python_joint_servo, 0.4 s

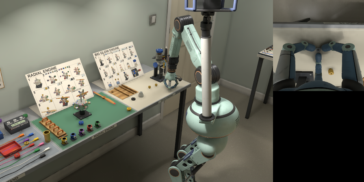R joints 41 36 118 16 19 -98, 299 -287 798, 1 -1 -100, 75 67 0, 20, tips 0 -18 131, 15 9 131, -16 9 131. Torso joints 268. Base. Camera -341 1642 1871, 38 -79 -48, -90 -44 2
arm.servo_j([0.710, 0.632, 2.061, 0.286, 0.337, -1.705])
arm.gripper.move(0.020)
arm.move_thumb(0.000, -0.018, 0.131)
arm.move_index(0.015, 0.009, 0.131)
arm.move_middle(-0.016, 0.009, 0.131)
torso.move(0.268)
base.move(0.000, 0.000, 0.000)

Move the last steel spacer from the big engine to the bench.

arm.servo_j([0.725, 0.488, 2.074, 0.215, 0.466, -1.640])
arm.gripper.move(0.025)
arm.move_thumb(0.000, -0.020, 0.133)
arm.move_index(0.018, 0.010, 0.133)
arm.move_middle(-0.018, 0.011, 0.132)
